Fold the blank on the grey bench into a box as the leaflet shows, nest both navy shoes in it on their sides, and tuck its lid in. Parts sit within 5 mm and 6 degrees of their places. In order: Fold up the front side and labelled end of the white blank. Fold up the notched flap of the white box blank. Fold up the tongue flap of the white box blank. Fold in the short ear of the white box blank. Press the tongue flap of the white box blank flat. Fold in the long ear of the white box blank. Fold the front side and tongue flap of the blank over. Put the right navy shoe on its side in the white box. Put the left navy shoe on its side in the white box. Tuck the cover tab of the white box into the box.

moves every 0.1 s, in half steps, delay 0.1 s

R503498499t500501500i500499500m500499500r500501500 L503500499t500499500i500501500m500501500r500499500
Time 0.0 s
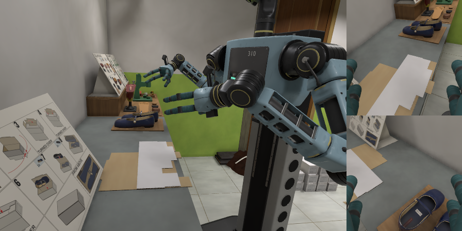C516 R476531531447546429419496558112t519434631i519566631m481566631r481434631e567548552 L510538409444538574582511557112t519566631i519434631m481434631r481566631e606556357

R498504473t500512500i500488500m500488500r500512500 L490508477t500488500i500512500m500512500r500488500
R490510434 L472520441t500488500i500512500m500512500r500488500
R487512419t500511499i500489499m500489499r500511499 L465522430t500489500i500511500m500511500r500489500
R490508438t500511499i500490499m500490499r500510499 L473518444t500489500i500511500m500511500r500489500
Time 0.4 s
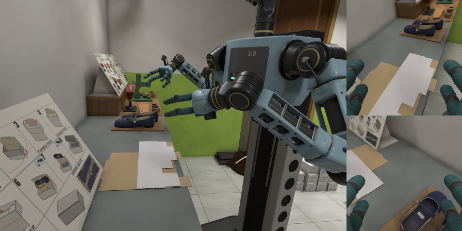C516 R475532526447546429419496558094t519445631i519556632m481556632r481444632e567548552 L508539404444538574582511556095t519555631i519444631m481444631r481556631e605556357

Rt500512500i500489500m500489500r500511500 Lt500489500i500511500m500511500r500489500
R502500490t500513500i500488500m500488500r500512500 Lt500489500i500511500m500511500r500489500
Rt500513500i500488500m500488500r500512500 Lt500489500i500511500m500511500r500489500
Rt500511500i500488500m500488500r500512500 Lt500489500i500511500m500511500r500489500
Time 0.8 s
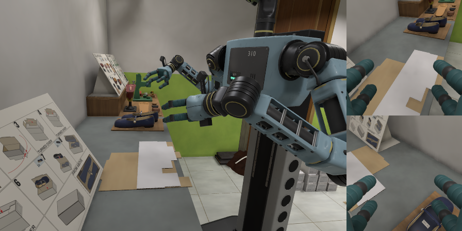C516 R474533520447546429419496558067t519460631i519543631m481543631r481457631e567549551 L505541399444538574582511556070t519542631i519456631m481456631r481544631e604555356

Rt500505500i500490500m500490500r500510500 Lt500489500i500511500m500511500r500489500
Rt500503500i500495500m500495500r500505500 Lt500488500i500512500m500512500r500488500
Ri500499500m500499500r500501500 Lt500488500i500512500m500512500r500488500
Rt500507499i500491499m500491499r500509499 L504498500t500494500i500513500m500513500r500487500
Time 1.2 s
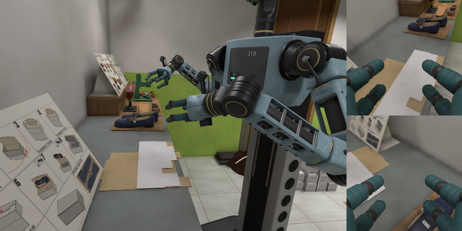C516 R474533520447546429419496558049t519468631i519533631m481533631r481467631e567549551 L505541399444538574582511556042t519527632i519469632m481469632r481531632e604555356

Rt500501500i500498500m500498500r500502500 Lt500494499i500506499m500506499r500494499
Rt500506499i500490498m500490498r500510498 Li500506499m500506499r500494499
Rt500497500i500502500m500502500r500498500 Lt500495499i500506498m500506498r500494498
Lt500490497i500516495m500516495r500484495
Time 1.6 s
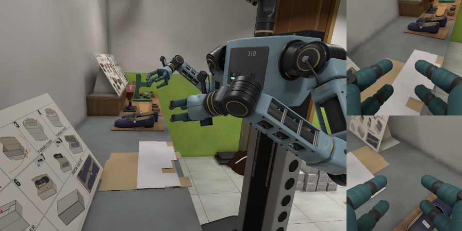C516 R474533520447546429419496558038t519473630i519527630m481527630r481473630e567549551 L505541399444538574582511556025t519520631i519479631m481479631r481521631e604555356

Rt500496501 Lt500497500i500506499m500506499r500494499
Lt500492498i500513496m500513496r500487496
R503498499 Lt500505502i500493503m500493503r500507503
R501500492500498500500
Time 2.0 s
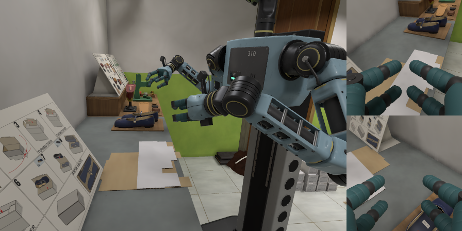C516 R474533520447546429419496558046t519468631i519531631m481531631r481469631e567549551 L505541399444538574582511556006t519512629i519491628m481491628r481509628e604555356

R494500478496494499500e484506498
R483502455492486499500e464514494
R475504428490478498500e440520489
R467502399489470496500e418524485 Li500499500m500499500r500501500
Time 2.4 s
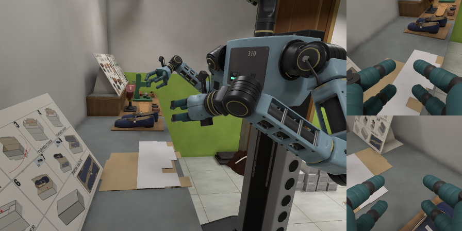C516 R473534516450545426416498555046t519468631i519531631m481531631r481469631e565550550 L505541399444538574582511556021t519519631i519482631m481482631r481518631e604555356

R465498370491462494500e398522481
R467494349494456493500e380516476
R475490333500450494500e367508473
R485490326509446495500e357494469
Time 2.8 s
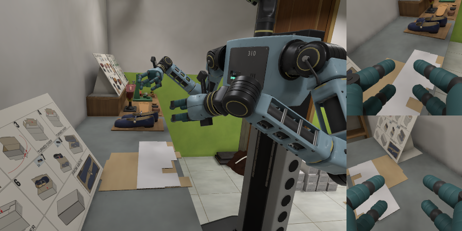C516 R467534496468542415407503536046t519468631i519531631m481531631r481469631e551553548 L505541399444538574582511557022t519519631i519481631m481481631r481519631e604555356

R496490326519446497500e354478468
R504496338530450499500e355460469
R511506358540456501500
R511516386548462504500e377432475
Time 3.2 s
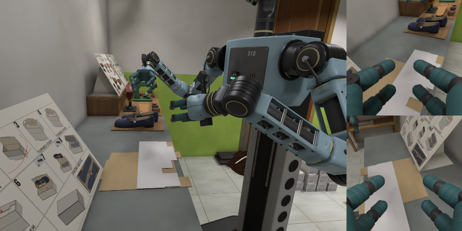C516 R466533469494552415400503508046t519468631i519531631m481531631r481469631e528551543 L505541399444538574582511557022t519519631i519481631m481481631r481519631e604555356

R505526416554472506500e391422481
R498532445555480509500e408418487
R489534472556488511500e425418494
R481534495552496510500e441422498
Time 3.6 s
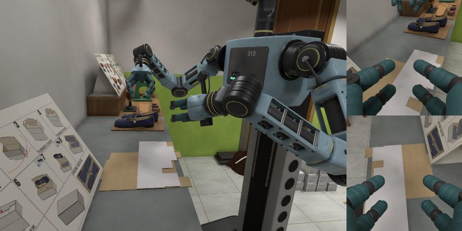C516 R467538455505574433400501493046t519468631i519531631m481531631r481469631e509540540 L505541399444538574582511557022t519519631i519481631m481481631r481519631e604555356

R477530510548500510500e454430501
R477526519538504508500e467442502
R481518521529504507500e479456505
R487512516519504505500e486468503
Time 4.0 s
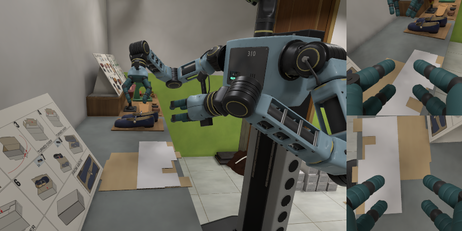C516 R463543456502588453400498492046t519468631i519531631m481531631r481469631e501528540 L505541399444538574582511557022t519519631i519481631m481481631r481519631e604555356

Re493482502
hold
hold
hold
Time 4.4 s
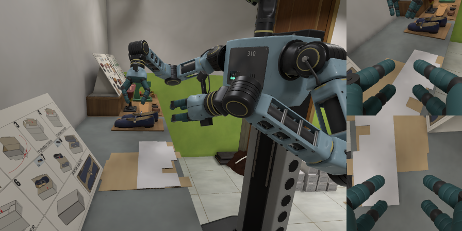C516 R462544458500591459400497493046t519468631i519531631m481531631r481469631e499525540 L505541399444538574582511556022t519519631i519481631m481481631r481519631e604555356

R502498501
L501496503503500499500
L500490504510498495500
L500478511523494490500e499500497
L500464515539490483500e502496494
L499448519555488474500e502492490
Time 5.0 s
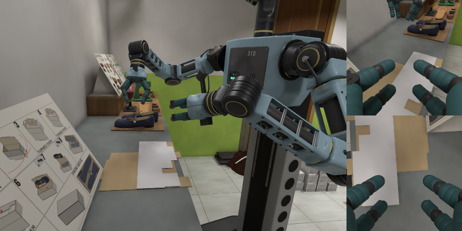C516 R462544458500591459400497493046t519468631i519531631m481531631r481469631e499524540 L505540399444536575581506558022t519519631i519481631m481481631r481519631e604555356

L499432519572486464500e503490488
L497418518589486454500e503488486
L495404513607486441500e504488484
L492394503622490430500e505486483
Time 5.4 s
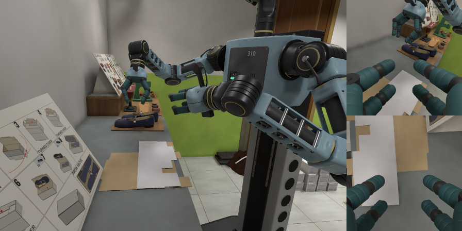C516 R462544458500591459400497493046t519468631i519531631m481531631r481469631e499524540 L504530403443519580575472560022t519519631i519481631m481481631r481519631e604553354

L490388487638494417500e505484481
L484386470651500405500e506482479
L476390452664506395500e506480479
L466398433676514387500e504478478
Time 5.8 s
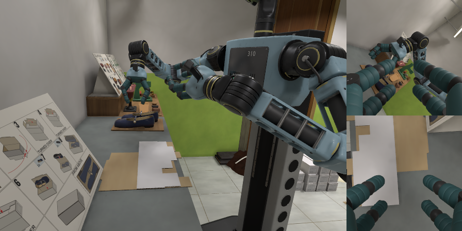C516 R462544458500591459400497493046t519468631i519531631m481531631r481469631e499525540 L503512402440487579547414521022t519519631i519481631m481481631r481519631e605550350

L456416416689520381500e505474476
L445442401699526378500
L438476390707528378500
L433514387714526378500
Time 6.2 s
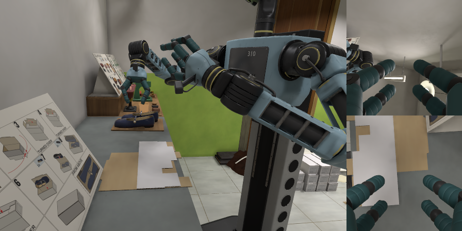C516 R462544458500591459400497493046t519468631i519531631m481531631r481469631e499525540 L496497390428460557487427433022t519519631i519481631m481481631r481519631e606546346

L436554391717524381500
L441590404716516383500e502470477
L456618420714508389500e502470477
L474638440706496392500e501468477
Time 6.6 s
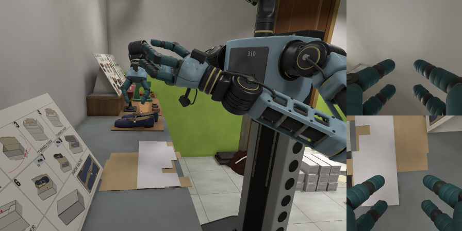C516 R462544458500591459400497493046t519468631i519531631m481531631r481469631e499525540 L485502372408469523464547419022t519519631i519481631m481481631r481519631e607542342

L495652459696484395500e502470479
L514652480680474399500e501472481
L529644498665468404500e498476484
L535624514649464412500e492484488
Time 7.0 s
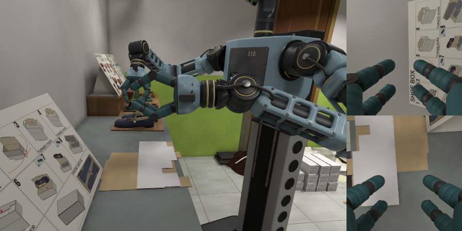C516 R462544458500591459400497493046t519468631i519531631m481531631r481469631e499525540 L481525363401512508513599510022t519519631i519481631m481481631r481519631e608537339

L537600525634462422500e483494493
L532574534617464432500e479502498
L528554537601468441500e476508501
L524538537582472451500e477508504
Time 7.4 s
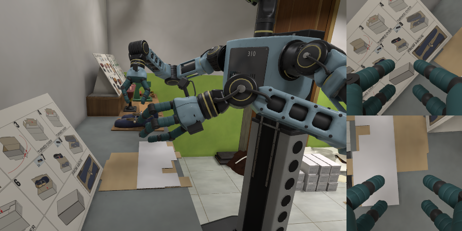C516 R462544458500591459400497493046t519468631i519531631m481531631r481469631e499525540 L487544366413548513539550577022t519519631i519481631m481481631r481519631e606536338

L521526534563478460500e481508503
L516516526543484472500e484504502
L511510515526492484500
L506504507512496492500
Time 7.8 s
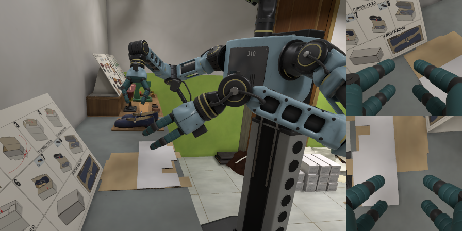C516 R462544458500591459400497493046t519468631i519531631m481531631r481469631e499524540 L490550372424560524534506594022t519519631i519481631m481481631r481519631e603537338

hold
hold
hold
hold
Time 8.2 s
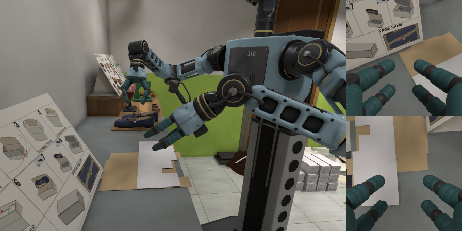C516 R462544458500591459400497493046t519468631i519531631m481531631r481469631e499525540 L491550372426562526533500595022t519519631i519481631m481481631r481519631e603537338

hold
L501498503
L503498503
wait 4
B494495502
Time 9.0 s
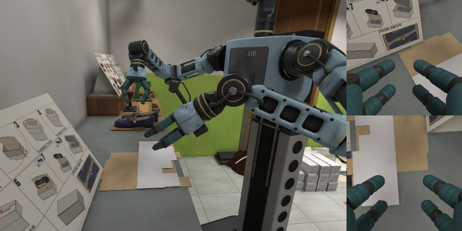C516 R462544458500591459400497493046t519468631i519531631m481531631r481469631e499525540 L491550373426562526533500595022t519519631i519481631m481481631r481519631e603537338

B482485506
B470475511
B462469514
B461468514
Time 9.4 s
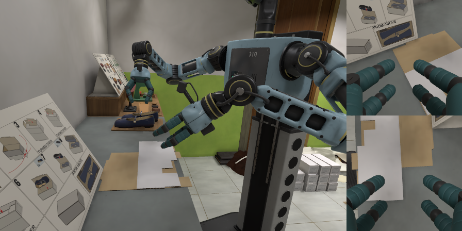C516 R467544464501591459400497491046t519468631i519531631m481531631r481469631e502524547 L498550380425562524531500595022t519519631i519481631m481481631r481519631e609537346

B465472512
B476480508
B489491504
hold
